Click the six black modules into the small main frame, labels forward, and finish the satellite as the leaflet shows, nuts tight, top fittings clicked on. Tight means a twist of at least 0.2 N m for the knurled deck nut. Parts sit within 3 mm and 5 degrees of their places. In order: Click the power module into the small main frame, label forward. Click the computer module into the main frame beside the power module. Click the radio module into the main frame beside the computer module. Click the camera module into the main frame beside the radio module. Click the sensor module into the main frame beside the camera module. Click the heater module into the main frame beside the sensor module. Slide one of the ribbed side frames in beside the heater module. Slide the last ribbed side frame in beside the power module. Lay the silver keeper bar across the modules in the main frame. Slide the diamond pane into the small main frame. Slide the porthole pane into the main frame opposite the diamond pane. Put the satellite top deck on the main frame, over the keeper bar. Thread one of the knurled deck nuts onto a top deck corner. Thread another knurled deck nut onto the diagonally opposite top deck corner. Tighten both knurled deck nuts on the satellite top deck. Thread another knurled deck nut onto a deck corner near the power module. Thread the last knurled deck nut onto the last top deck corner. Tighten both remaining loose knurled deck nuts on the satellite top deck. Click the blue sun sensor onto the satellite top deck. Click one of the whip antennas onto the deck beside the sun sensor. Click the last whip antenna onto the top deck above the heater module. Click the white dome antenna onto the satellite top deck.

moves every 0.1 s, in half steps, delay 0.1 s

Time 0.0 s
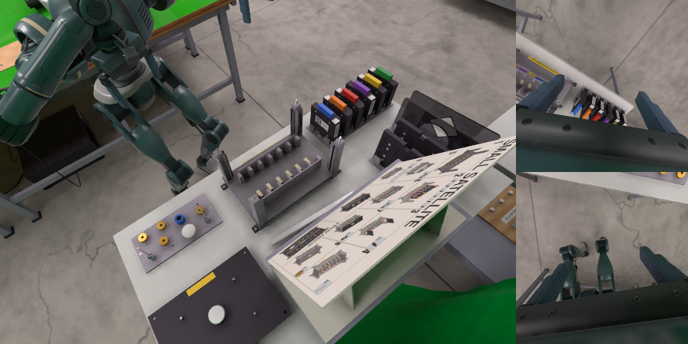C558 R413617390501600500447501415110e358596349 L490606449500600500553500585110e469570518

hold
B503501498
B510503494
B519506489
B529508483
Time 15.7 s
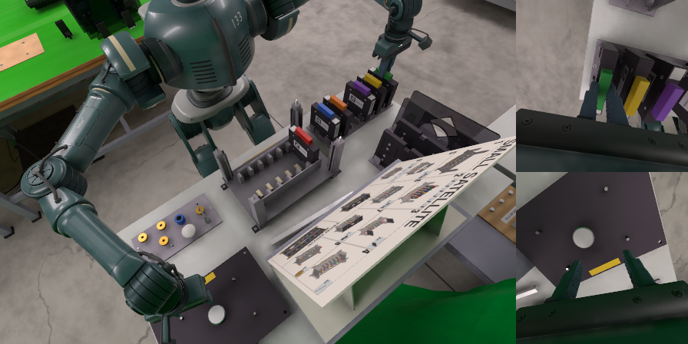C558 R449666268501600500406501465063e389608316 L586664440500600500418500443014e558615509

L500454498
L502426494
L511404481
L523392464
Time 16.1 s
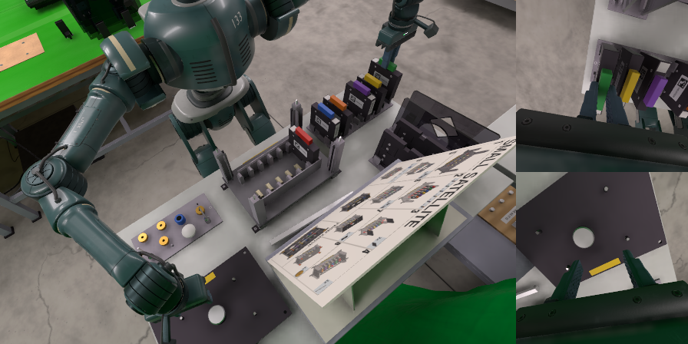C558 R449666269501600500406501465063e389608316 L587650438500600500418500443014e561612506

L518392449
L495398435
L461418429
L427444428e520444447
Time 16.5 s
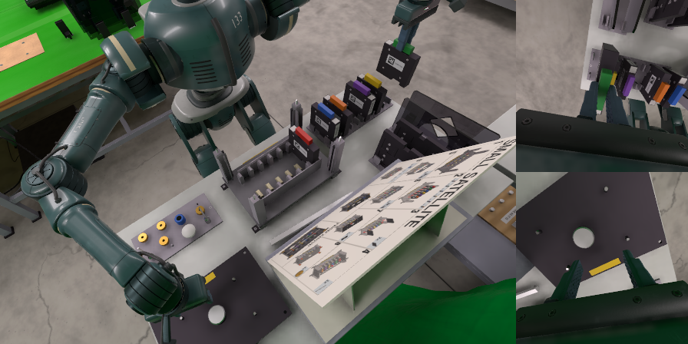C558 R449666268501600500406501465063e389608316 L586629425500600500418500443014e569599494

L405460429e514442451
L399466428e510440445
L397470428e509442434
L395470428e504436426
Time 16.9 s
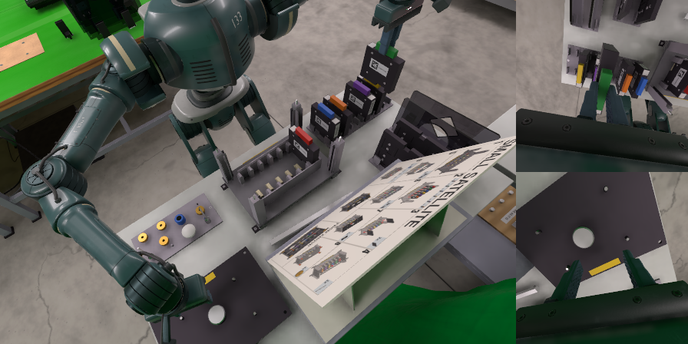C558 R449666268501600500406501465063e389608316 L566621410501600500418501443014e572587481

L393470428e496432419
L393470428e488432413
L393470426e481434408
L393470426498498502500e473438404
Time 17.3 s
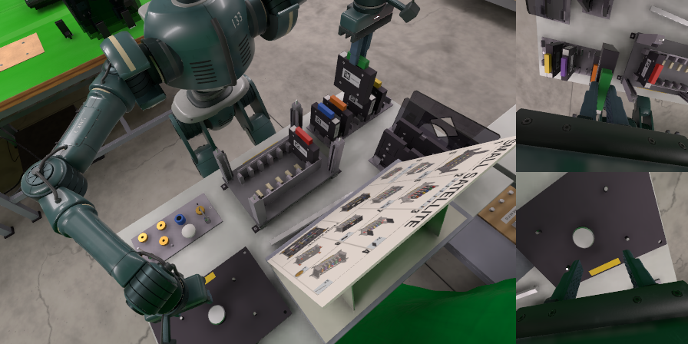C558 R449666268501600500406501465063e389608316 L544615394501600500418501443014e570572463

L393474426e463442403
L395480426e455448400
L397502428e451460400
L401534430e453478402
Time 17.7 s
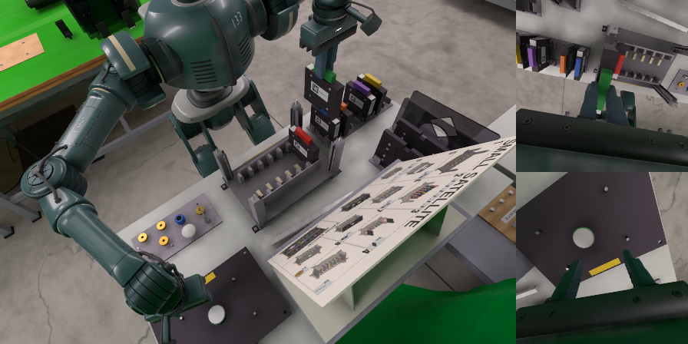C558 R449666268501600500406501465063e389608316 L524611380501600500418500442014e564563447

L420568444e464500415
L447598460e481520430
L472608478e496530450
L489598491
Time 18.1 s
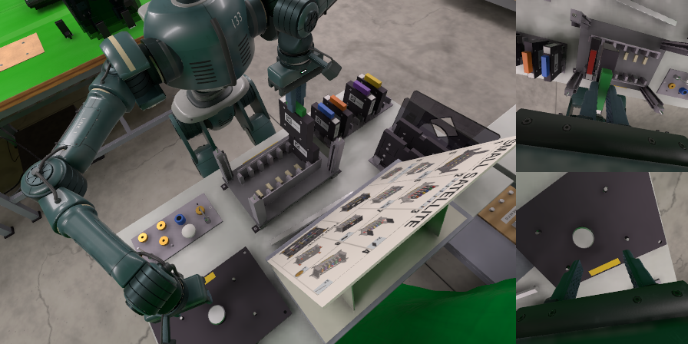C558 R449666268501600500406501465063e389608316 L509630369500600500418500442014e557563426

L498574498
L502546500
L502526500
L500514500
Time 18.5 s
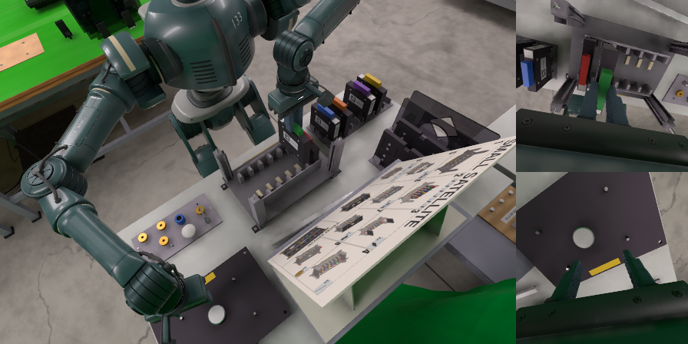C558 R449666268501600500406501465063e389608316 L509641369500600499418500442014e558568423

hold
hold
hold
L500510500
L500524500502500498500
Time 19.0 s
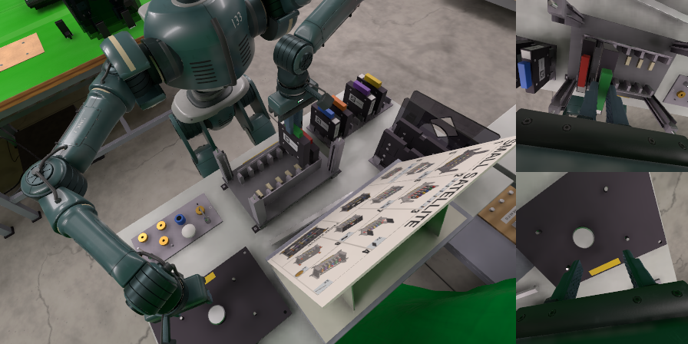C558 R449666268501600500406501465063e389608316 L509642369500600499418500442014e558568422

L500538500
L500544498
L500542500
L500536500
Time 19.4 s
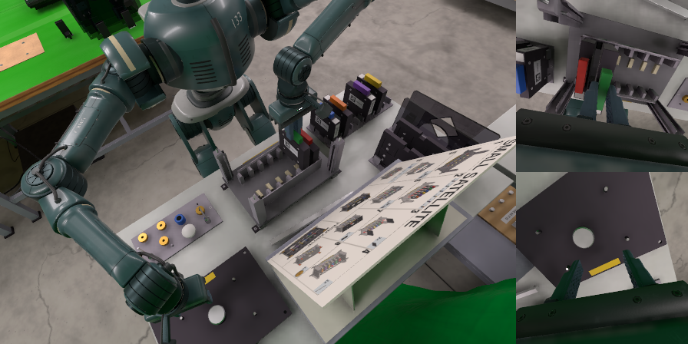C558 R449666268501600500406501465063e389608316 L509651369501600500418501442014e558572419

L500532500
L500530500
L502530500
L502528500
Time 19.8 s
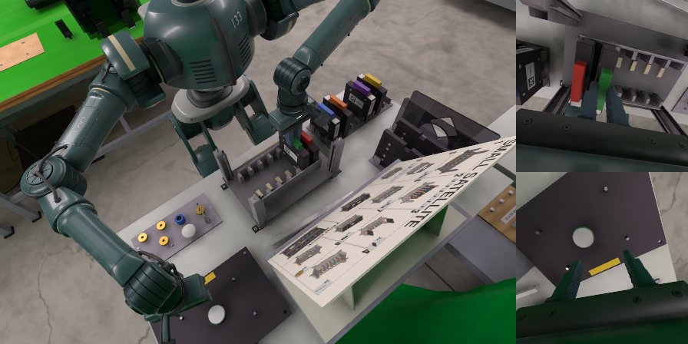C558 R449666269501600499406501465063e389608316 L508655369501600500418501442014e558574418

hold
hold
L502510500
L502506500
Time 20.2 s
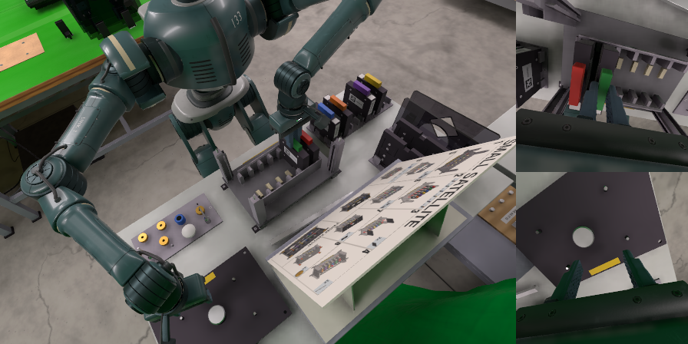C558 R449666269501600499406501465063e389608316 L508657369501600500418501442014e558574417

L502500500
L502496500
L502494500
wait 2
L500496500500500500514
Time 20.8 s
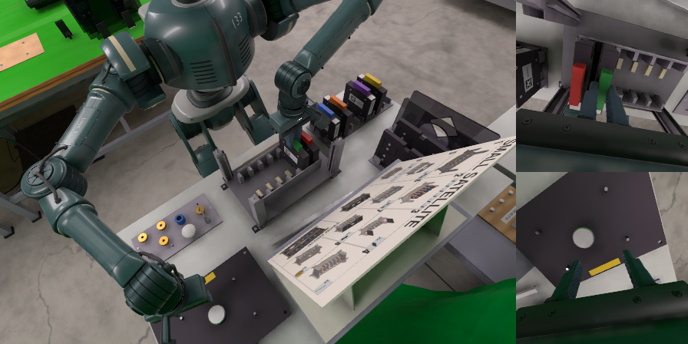C558 R449666268501600500406501465063e389608316 L508657369500600500418500442014e559574418

hold
hold
hold
L500494500
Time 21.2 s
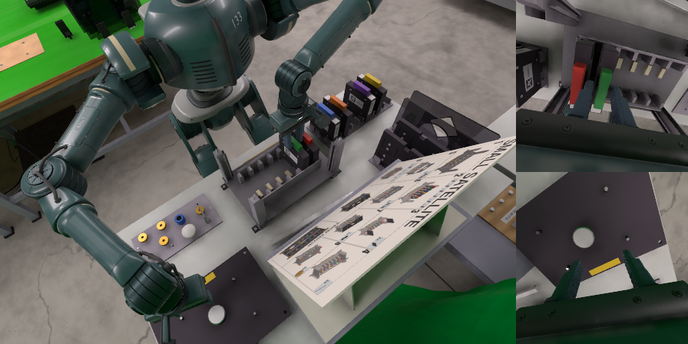C558 R449666268501600500406501465063e389608316 L508656369500600500418500442028e559574418

L500484500e496486504
L506466506
L511450515
L524452530
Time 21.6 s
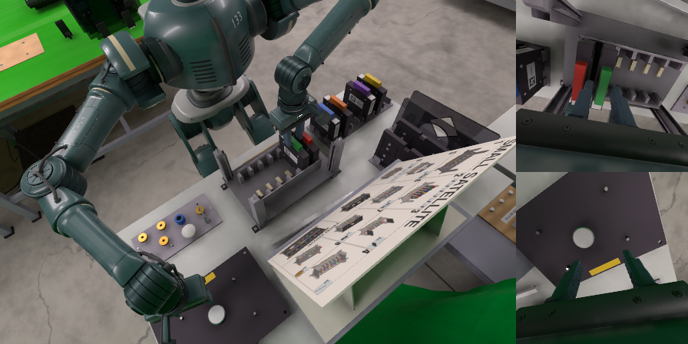C558 R449666268501600500406501465063e389608316 L509652369500600500418500442028e558572419

L540474549
L557498570
L568510583
L572512588
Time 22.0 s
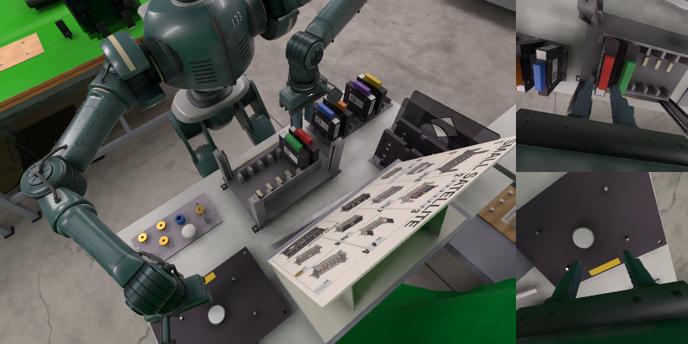C558 R449666268501600500406501465063e389608316 L518647382500600500418500442028e567572439

L572512588e535530621
L562522579e524534608
L550536562
L533550541
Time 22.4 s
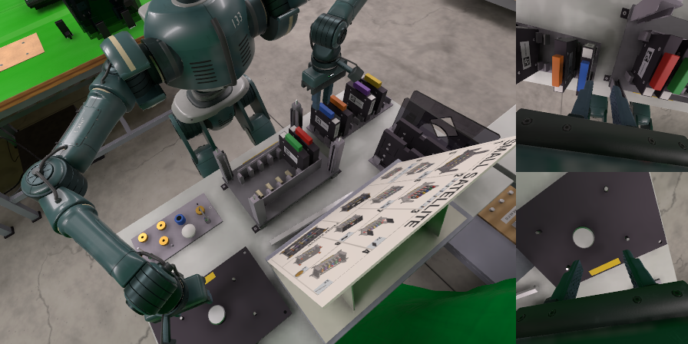C558 R449666269501600500406501465063e389608316 L532651399500600499418500442028e573580462

L517560519
L506554506
L500538500
L500520500e505516492
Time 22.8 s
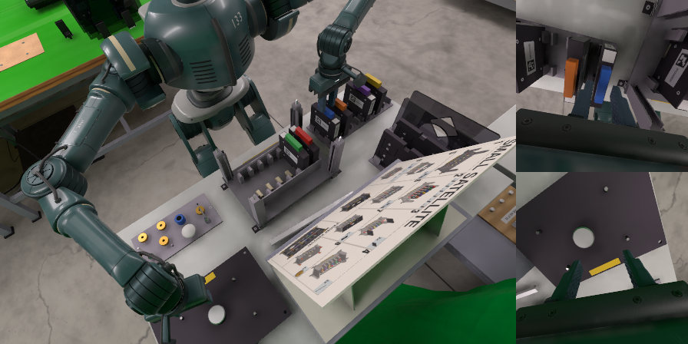C558 R449666268501600500406501465063e389608316 L535662403500600500418500442028e575585463

L500512500e504518496
Le504514502
L500502500
hold
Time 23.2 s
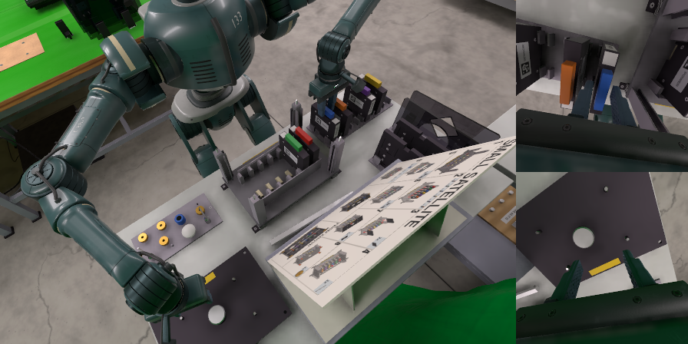C558 R449666268501600500406501465063e389608316 L535664403500600500418500442028e576588463

hold
L500500500500498500472
hold
L500500500500500500500
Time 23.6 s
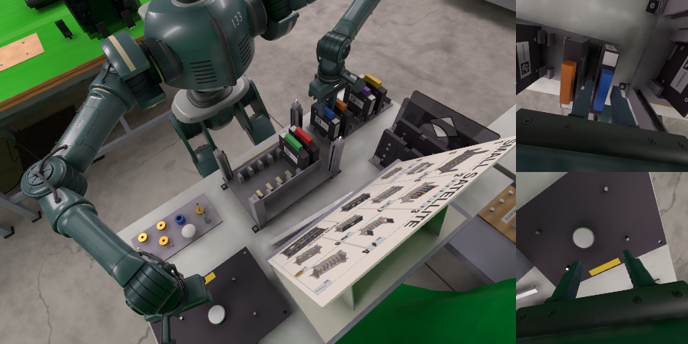C558 R449666268501600500406501465063e389608316 L535664403500600500419500442028e576588463

hold
hold
hold
hold
hold
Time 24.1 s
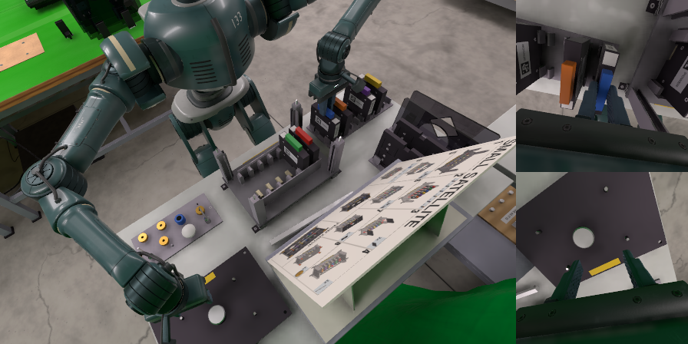C558 R449666268501600500406501465063e389608316 L535664403500600500419500442014e576588463

hold
hold
L500492500
L500480500
L500454496
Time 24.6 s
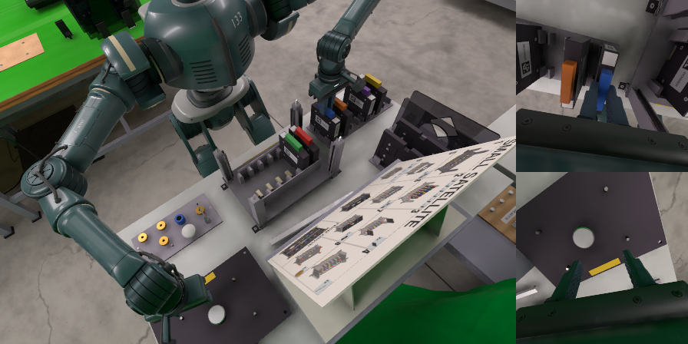C558 R449666268501600500406501465063e389608316 L535662403500600500419500442014e576587463

L505426492
L513404481
L525394464500502500500e486458495
L524396450500516500500e486456477
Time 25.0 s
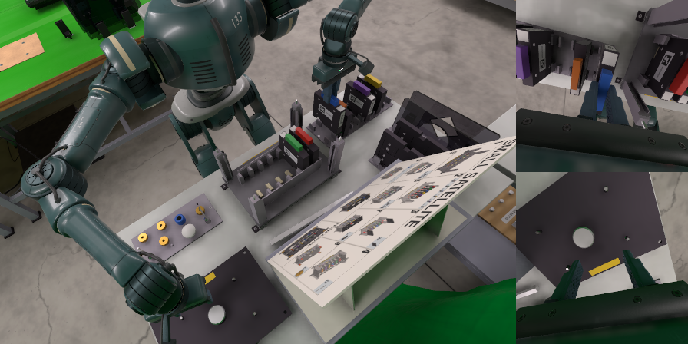C558 R449666269501600500406501465063e389608316 L538644399500600500418500442014e574581465

L510408447500538500500e485458463
L490430451500562500500e487468455
L469452460500584500500e488476449
L457468465500598500500e490484447
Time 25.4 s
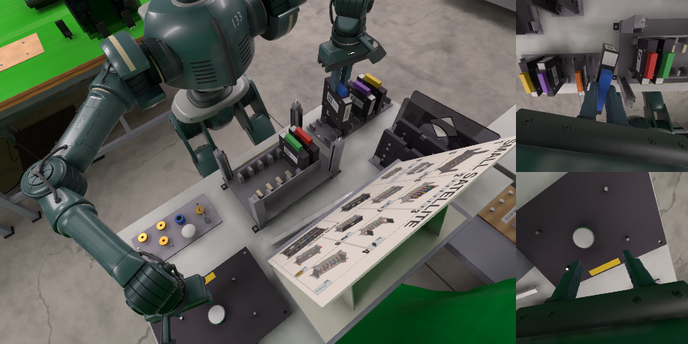C558 R449666268501600500406501465063e389608316 L537628389500600501402500481014e571574455

L452472466498606500500e488488447
L452474466498606500500e488492447
L450474466500606500500e486494443
L450474466500606502500e484496443
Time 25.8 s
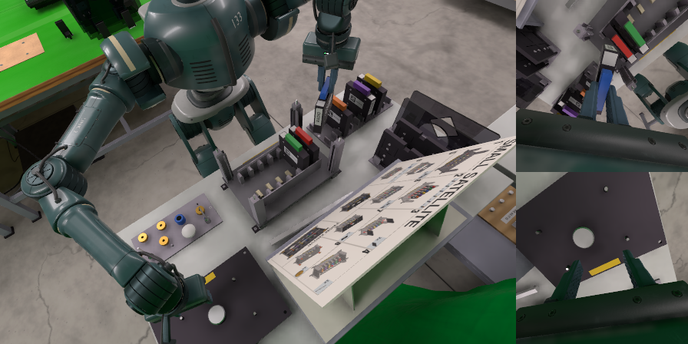C558 R449666268501600500406501465063e389608316 L527622381501600500417501555014e568572443

L452474466500606502500e482496445
L452474466500606500500e480498442
L452472468500606500500e476500440
L450474466500608500500e474504442
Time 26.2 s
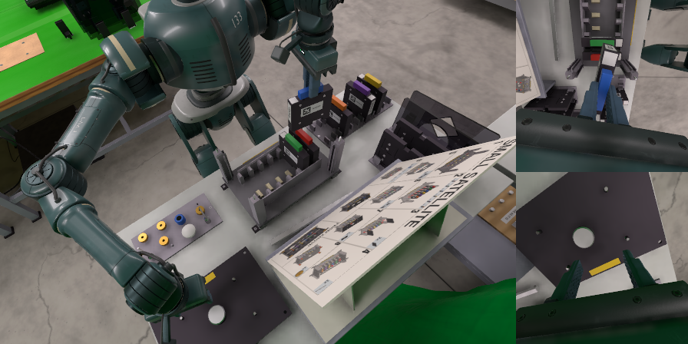C558 R449666268501600500406501465063e389608316 L516617374500600500480500598014e564571431

L450478466500608500500e472506442
L452494466500606500500e474514442
L452518468500602502500e478524444
L460552473500590502500e486538451
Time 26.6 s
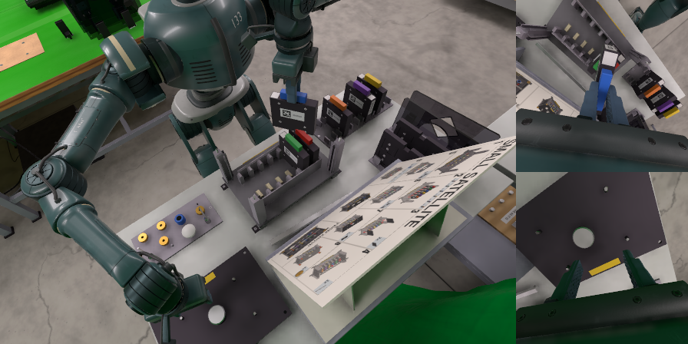C558 R449666268501600500406501465063e389608316 L508615368500600500547500589014e560573421

L470584478500568500500e495550460
L481598487500544500500e502552472
L490592493500522500500
L496572498498508500500
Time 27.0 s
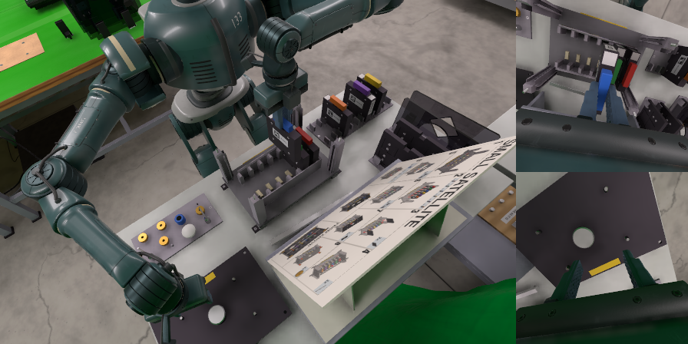C558 R449666268501600500406501465063e389608316 L502633364500600500580500560014e558582412

L498546502
L500526502500500500500
L500514500
hold
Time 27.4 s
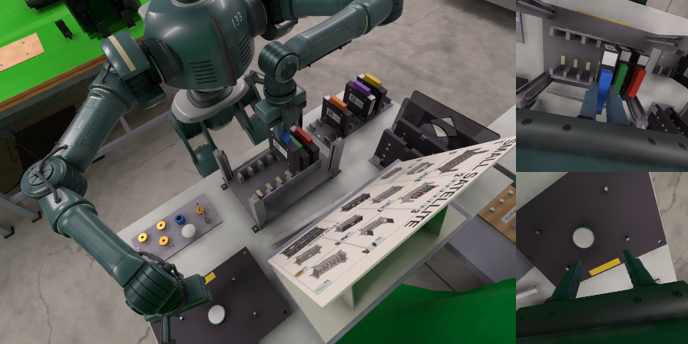C558 R449666268501600500406501465063e389608316 L501642364500600500581500558014e559588411

hold
hold
L500510500
L500522500
L500536500
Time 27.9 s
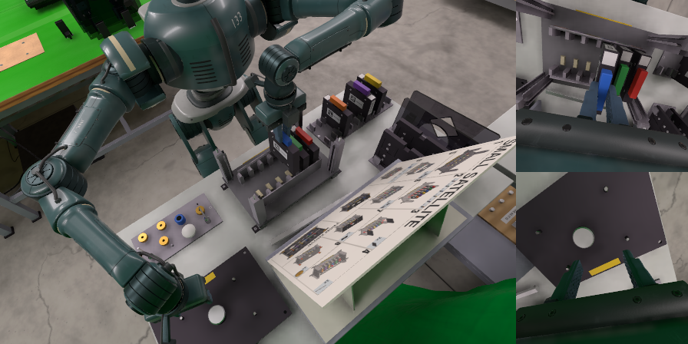C558 R449666268501600500406501465063e389608316 L501645363500600500581500558014e560590411

L500544500
L500544500
L502536500
L500530500
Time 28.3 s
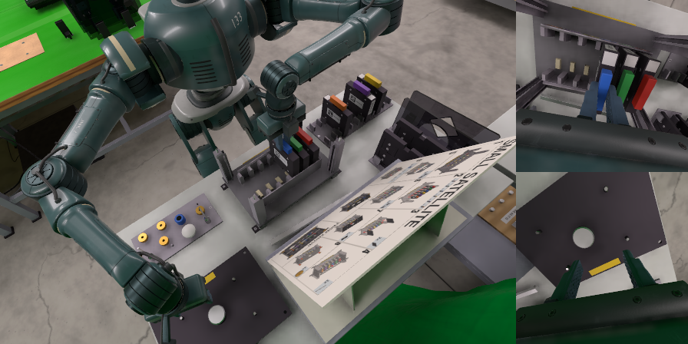C558 R449666268501600500406501465063e389608316 L501653363500600500581500558014e560594410

L500530500
L502532500
L502528500
L502520500
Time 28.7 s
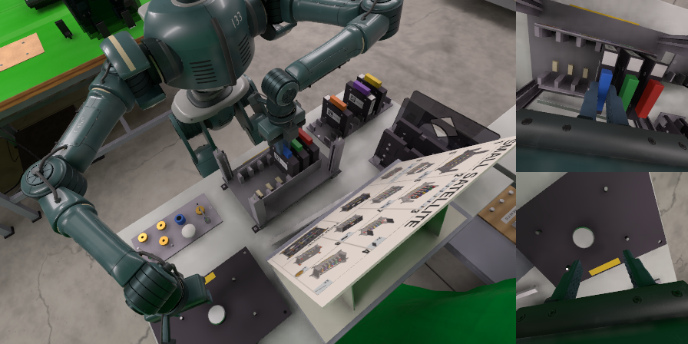C558 R449666269501600499406501465063e389608316 L501657364500600499581500558014e560596410

L502516500
L502512500
L502506500
L502500500
L502496500
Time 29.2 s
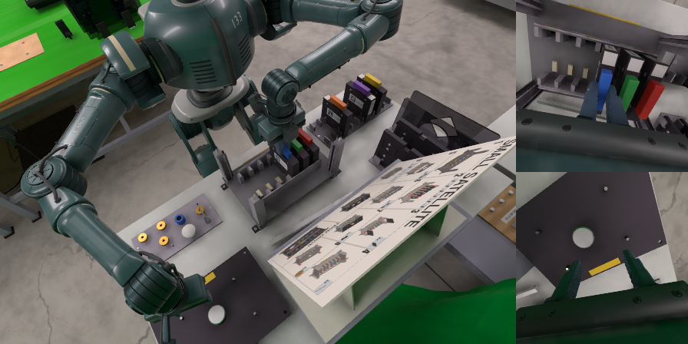C558 R449666269501600500406501465063e389608316 L501657364500600499581500558014e560596410

L502494500
hold
hold
L502496500502500500514
hold
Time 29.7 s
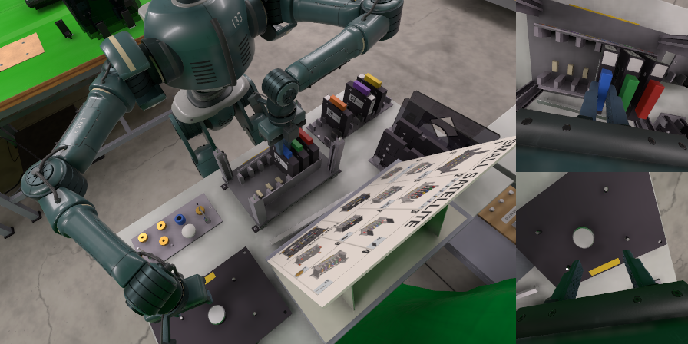C558 R449666268501600500406501465063e389608316 L501657363500600500581500558015e560596410

hold
hold
L498494500
L500480500
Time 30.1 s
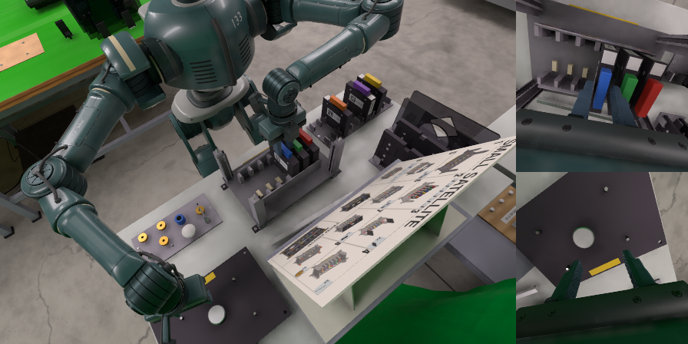C558 R449666268501600500406501465063e389608316 L501656363500600500581500558028e560596410

L506456506e503474510
L517430515e510458525
L537426535
L568442561
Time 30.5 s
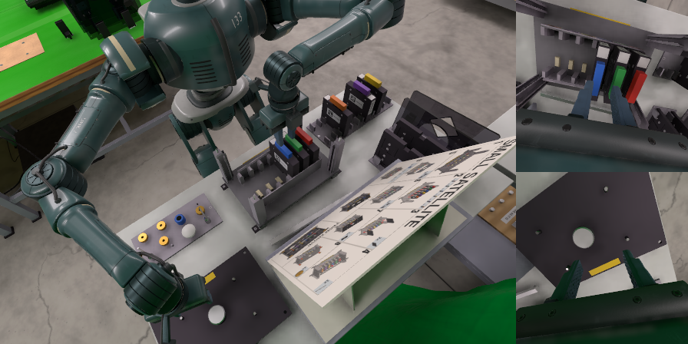C558 R449666268501600500406501465063e389608316 L504645366500600500581500558028e561591412

L588470579
L596494585
L598508588e550520632
L600512590e538524639
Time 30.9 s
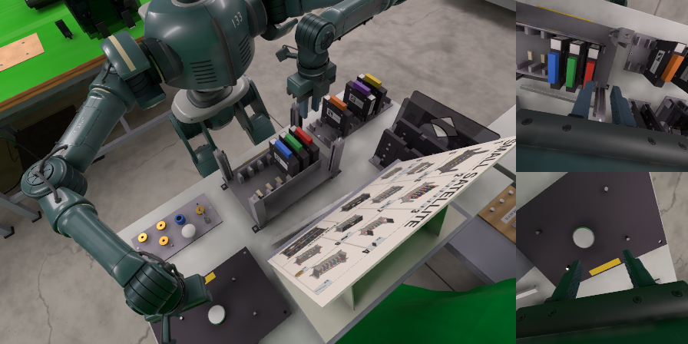C558 R449666268501600500406501465063e389608316 L525640385500600500581500558028e575591441

L600512590e523528642
L600514590e509532645
L602514590
L602512590
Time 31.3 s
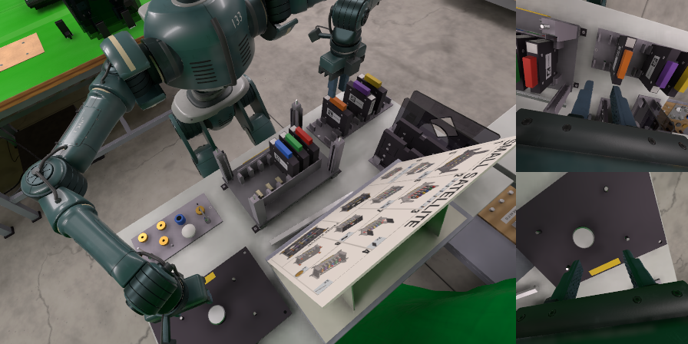C558 R449666268501600500406501465063e389608316 L545642404500600500581501558028e577598472

L602512590
L600512588500500498500
L596526583
L590548579
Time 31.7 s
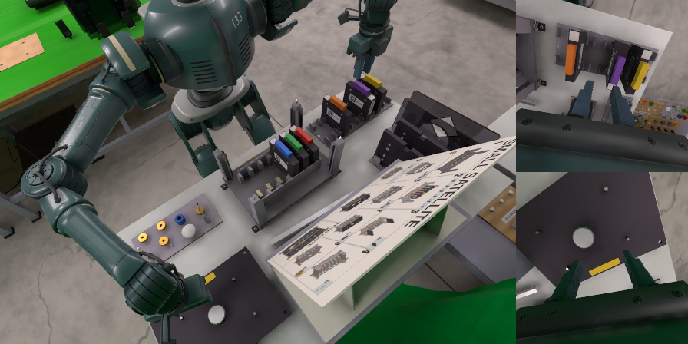C558 R449666268501600500406501465063e389608316 L566645423500600499581500558028e568605497

L570566561
L543576539
L521568518
L508550507
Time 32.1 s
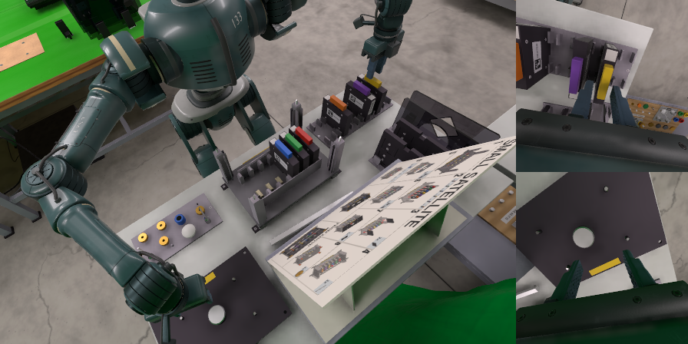C558 R449666268501600500406501465063e389608316 L576660432500600500581500558028e562607506

L502530500
L500514500
L500506500
hold
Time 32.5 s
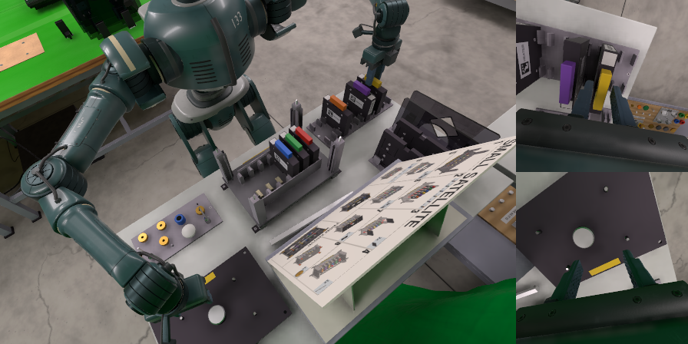C558 R449666268501600500406501465063e389608316 L576664432500600500581500558028e562607506

hold
hold
L500500500500500500472
hold
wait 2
